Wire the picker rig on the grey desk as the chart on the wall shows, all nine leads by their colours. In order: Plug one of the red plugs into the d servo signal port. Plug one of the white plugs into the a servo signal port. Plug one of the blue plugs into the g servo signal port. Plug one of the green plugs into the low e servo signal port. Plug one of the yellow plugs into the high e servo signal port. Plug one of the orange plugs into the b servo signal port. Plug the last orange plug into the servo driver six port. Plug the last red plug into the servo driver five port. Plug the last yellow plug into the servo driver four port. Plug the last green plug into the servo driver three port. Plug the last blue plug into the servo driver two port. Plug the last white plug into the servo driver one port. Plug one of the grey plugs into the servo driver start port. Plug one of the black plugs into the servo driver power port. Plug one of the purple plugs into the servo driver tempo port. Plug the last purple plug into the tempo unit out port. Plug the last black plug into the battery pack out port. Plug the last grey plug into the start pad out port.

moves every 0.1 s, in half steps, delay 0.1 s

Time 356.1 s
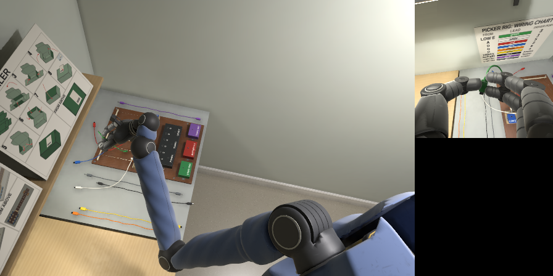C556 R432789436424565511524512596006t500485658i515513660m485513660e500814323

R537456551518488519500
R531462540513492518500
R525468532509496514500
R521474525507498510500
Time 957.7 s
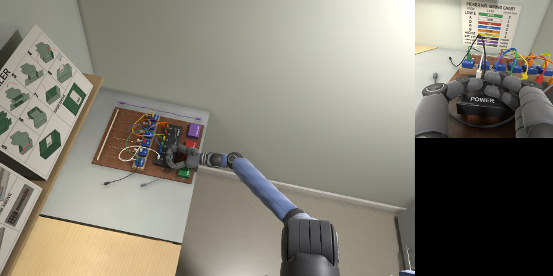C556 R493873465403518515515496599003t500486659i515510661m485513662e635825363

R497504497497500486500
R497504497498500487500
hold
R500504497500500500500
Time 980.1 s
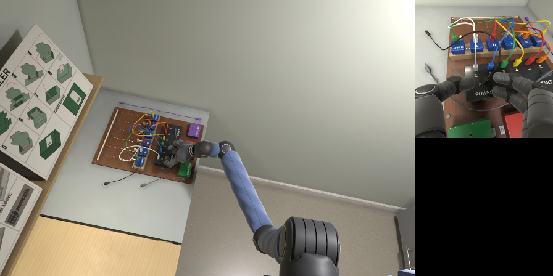C556 R494869465436572527537498593033t500472659i515527660m485527660e601839347

Re427510476
Re426508477
R500496497e424504479
Re424502482
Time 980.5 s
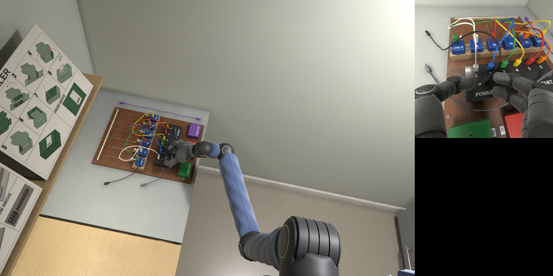C556 R494869465436572527537498593033t500472659i515527660m485527660e585841341

R500496497500500497500e424498485
Re424496487
Re426494489
Re427492490
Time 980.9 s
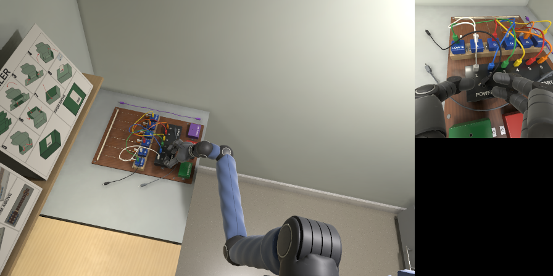C556 R494869465437573527537497593033t500472659i515527660m485527660e573841337

Re426488492
Re426486492
Re428482496
Re429480497
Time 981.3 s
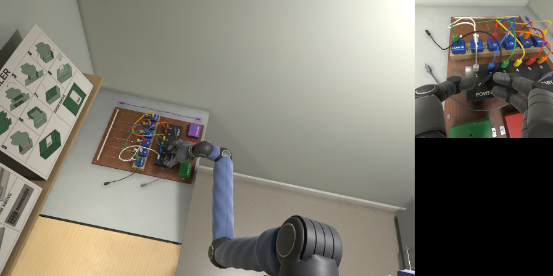C556 R495869465437573527537497593033t500472659i515527660m485527660e554838334

R500494497e431478499
Re432478500
Re435476503
Re438474502
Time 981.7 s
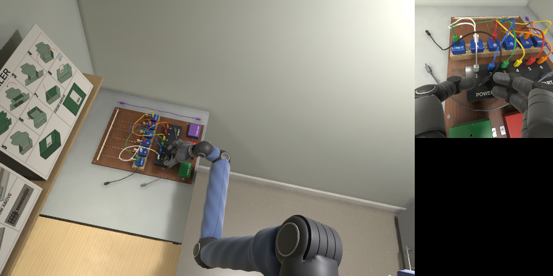C556 R494869465437573527537497593033t500472659i515527660m485527660e539833332

Re441472502
Re443474502
Re446474502
Re452474502
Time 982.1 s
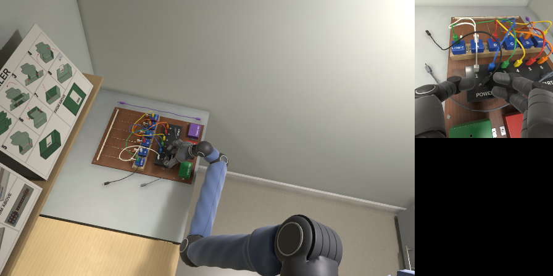C556 R494870465437573527537497593033t500472659i515527660m485527660e525826333

Re459476500
R503494500498502496500t500506500i500495500m500495501e479488494
R501494501488508481500
R500496503477516466500i500495500m500495500
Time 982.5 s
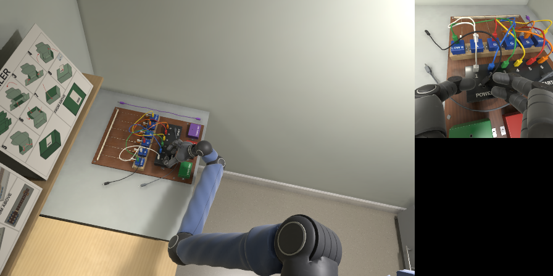C556 R494870465441577526539499592025t500476659i515523660m485524661e519823331

R497500500470520459500t500501499i500499499m500500499
R494504500470520459500t500502499i500498499m500499499
R492506503473518461500t500498500i500499500
R492510500479518467500t500500499i500498500m500497500
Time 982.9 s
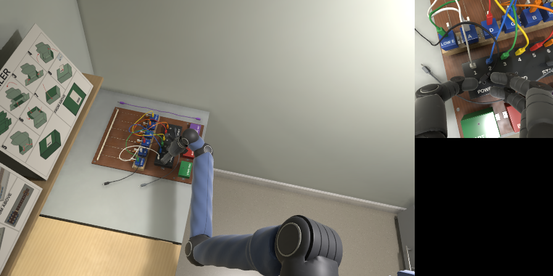C556 R494871466466593515551505586021t500478658i515521660m485522660e534830334

R492506500488514472500t500499500i500501500m500501500
R494502500493510478500t500501500i500501500m500500501
R497500500497506486500i500501500
R500500497500504492500m500499500
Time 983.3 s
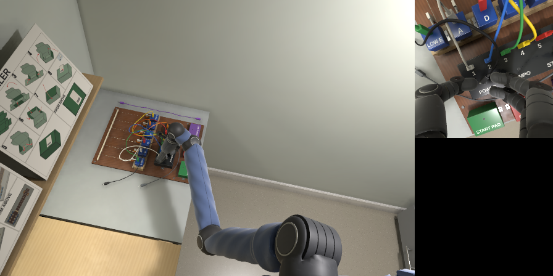C556 R492873466487599508560501580022t500477658i515521660m485522660e547832346

R500496497
hold
hold
hold
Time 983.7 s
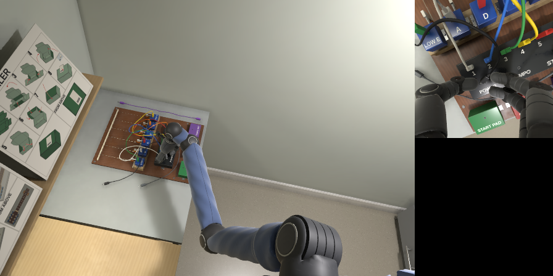C556 R492873466489599508561500580021t500478658i515521660m485521660e548833346

hold
R501496501509504511500t500498500i500502500m500502500
R503498503516508521500
R507502501519510523500m500502500
R507504501516508521500
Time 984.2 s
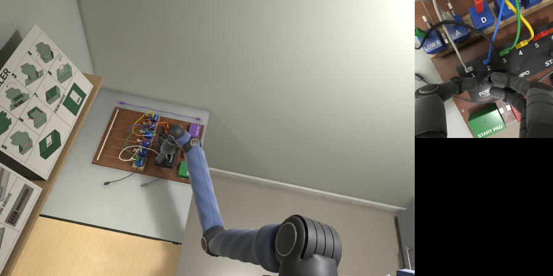C556 R492874467481597516563500577024t500476658i515523660m485523660e554836341

R504508501510504512500
R500510503505502507500
R499508501
R500504500
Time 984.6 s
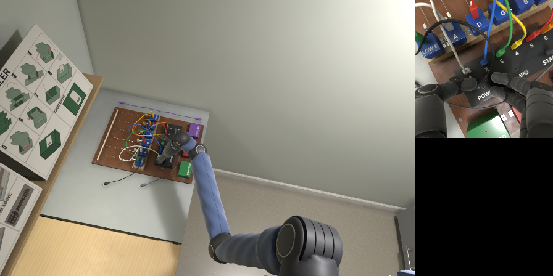C556 R492876468474594522566500575025t500476658i515523660m485523660e558838339

hold
R501496499
hold
hold
R500498497t500505500i500496500m500496500
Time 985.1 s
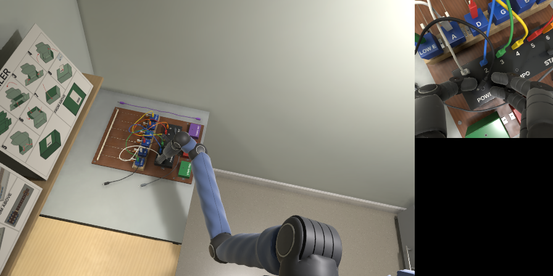C556 R492877468473594522566501575025t500476658i515523660m485523660e559838339

R499498499i500495500m500495500
Rt500505500m500495500
Ri500495500m500495500
Rt500502500i500495500m500495500
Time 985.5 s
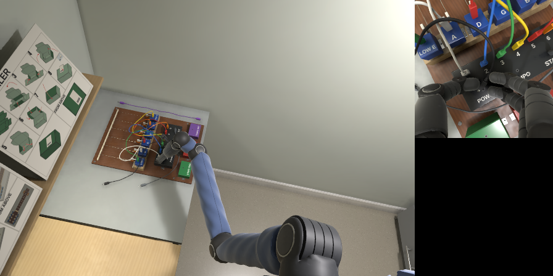C556 R492877468474594522566500575014t500481658i515518660m485517660e559838339

R500496497t500503500i500495500m500495500
Rt500503500i500495500m500495500
Rt500504500i500495500m500495500
Rt500499500i500500499m500499500
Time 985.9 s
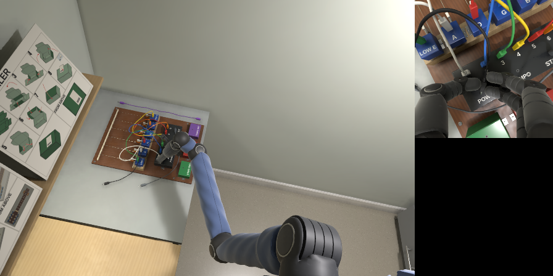C556 R491877468474594522566500575007t500483659i515513661m485512660e559838339

Rt500502499i500498499m500499499
R504494498t500504498i500496498m500497499
R506492497t500506497i500495498m500496498
hold
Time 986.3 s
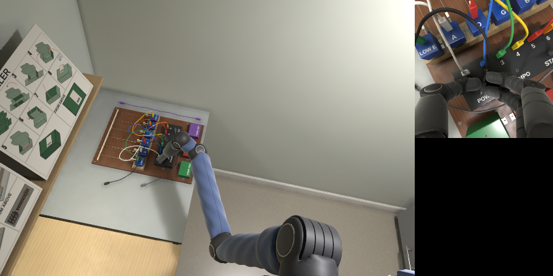C556 R492876468473594522566501575006t500484658i515512660m485512660e558838339

Rm500496498
R501494499
hold
R501496499
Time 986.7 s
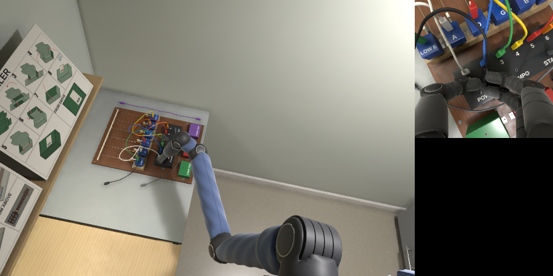C556 R492876468473594522566501575005t500484658i515512660m485512660e558838339

hold
R504498498
R508500497
R508502497t500504498m500497498
Rt500501499i500500499m500501499
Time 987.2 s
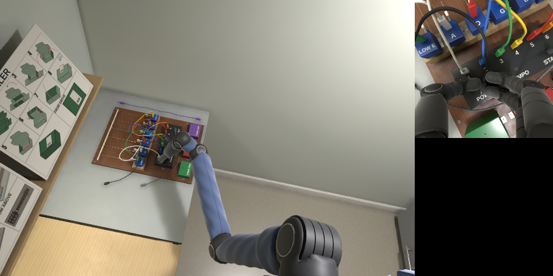C556 R493877468473594522566501575005t500484658i515512660m485512660e558838338

Rt500497500i500504500m500505500
Rt500496500i500506500m500506500
Ri500505500m500505500
hold
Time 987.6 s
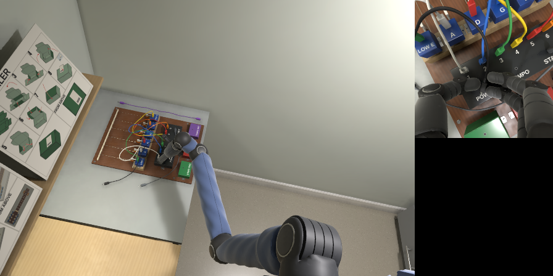C556 R493877468473594522566501575013t500481658i515517660m485516659e559838338

Ri500501500m500502501
Rm500502501
R500494500
R497492503
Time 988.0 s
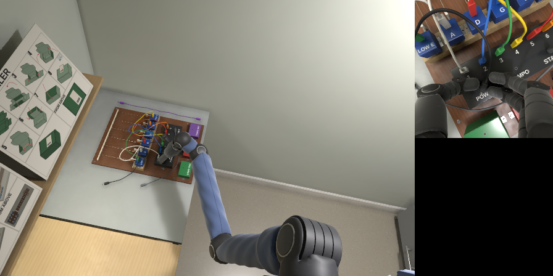C556 R493877468474594522566500575016t500480658i515518660m485519660e559838338

R497492503m500500501
Rm500499500
hold
R500496497
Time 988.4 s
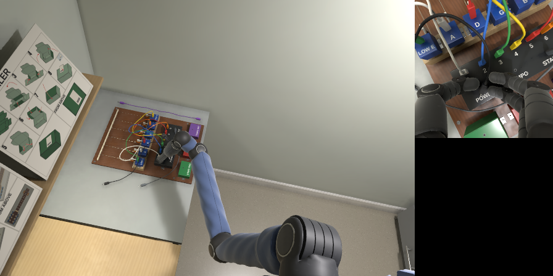C556 R492876469474594522566501575016t500480658i515518660m485519660e558837339

hold
R501496499
hold
R503496500509506508500e535508500
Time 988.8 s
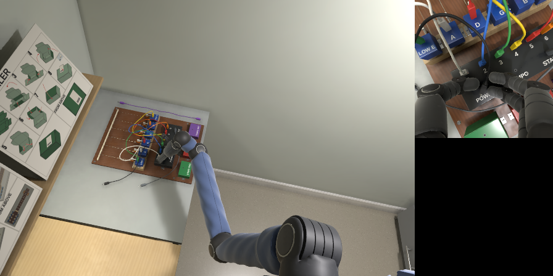C556 R492876469474594522566500575016t500480658i515518660m485518660e558837339

R504496498515512516500t500503500i500497500m500496500
R508496497512508514500t500505500i500495500m500495500
Rm500495500
Rt500504500i500495500m500495500
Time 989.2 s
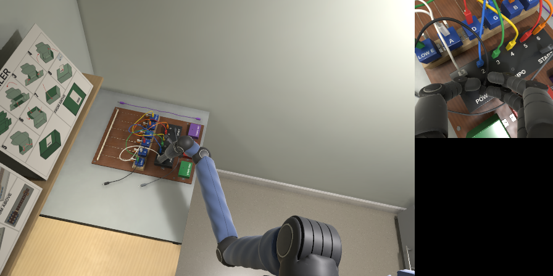C556 R493876469468590530570500572009t500483658i515515660m485515660e566840336

R499498499501500501500t500498500i500495500m500495500
Ri500495500m500500499
Rt500498500i500494499m500501499
Ri500494499
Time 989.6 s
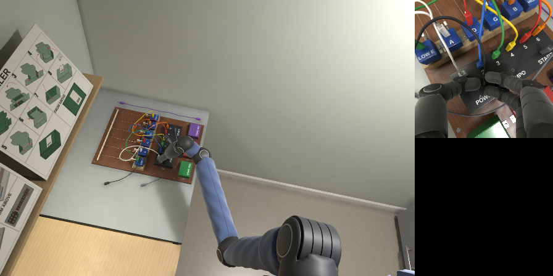C556 R492876469467589531570500572007t500482658i515510660m485513660e567840336

Ri500495500
Ri500495500
Rt500503499i500499499m500498499
Rt500505498i500498498m500496499
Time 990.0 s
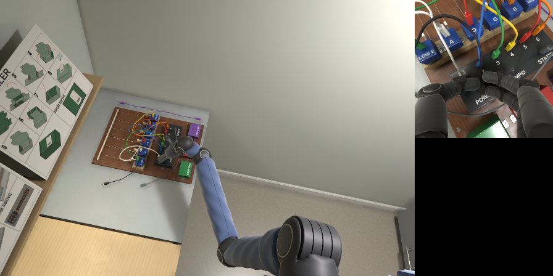C556 R492876469467589531570500572005t500482659i515506661m485514660e567840336

Rt500507497i500497497m500495498
Rt500507497m500495498
Ri500496498
Rm500495498
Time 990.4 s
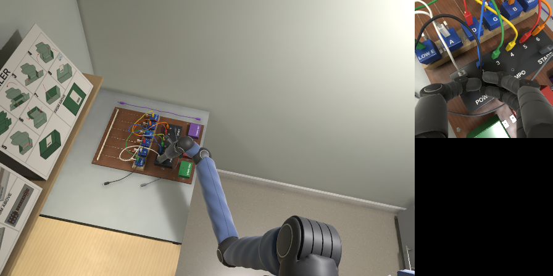C556 R492876469467589531570500572003t500484658i515506660m485513660e567840336

Ri500495497
Rt500506497
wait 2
Rm500494497
R503492497
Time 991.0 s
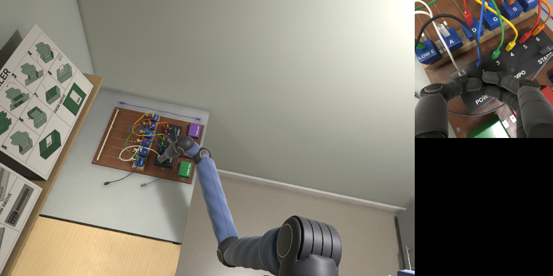C556 R492876469467589531570500572002t500484658i515506660m485513660e567840336

R503490497
R503490497
hold
hold
